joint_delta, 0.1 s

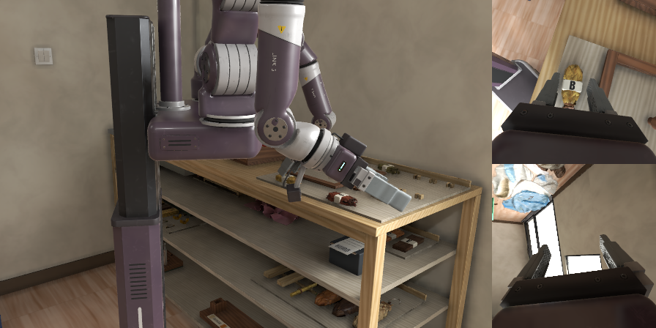R joints 79 17 46 121 -69 -62 -6, 295 -431 1055, 86 -12 -50, 13 99 -2, 94. L joints 2 24 82 53 142 -51 157, 321 302 893, -35 47 -81, 80 60 0, 53. Torso joints 823. Base. Camera -55 -1078 1277, 16 96 -25, 99 -16 1

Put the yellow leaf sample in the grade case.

L499546496472495512513500
